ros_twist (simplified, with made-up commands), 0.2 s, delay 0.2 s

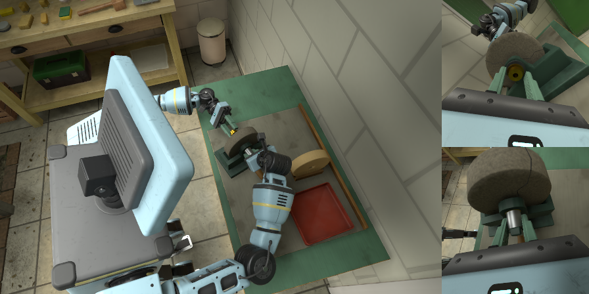R 509 140 975, -14 65 -74, 98 22 0, 27. L 482 265 979, 21 -98 0, -43 -9 -90, 39. Base. Camera 289 -301 1922, 11 47 -87, 94 -33 -6

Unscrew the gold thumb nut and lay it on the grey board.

right_twist: {linear: {x: 0.000, y: 0.000, z: 0.000}, angular: {x: 0.00, y: 0.00, z: 0.00}}
right_gripper: {position: 0.000}
left_twist: {linear: {x: 0.000, y: 0.002, z: 0.001}, angular: {x: -0.02, y: -0.02, z: 0.00}}
left_gripper: {position: 0.039}
cmd_vel: {linear: {x: 0.000, y: 0.000}, angular: {z: 0.00}}
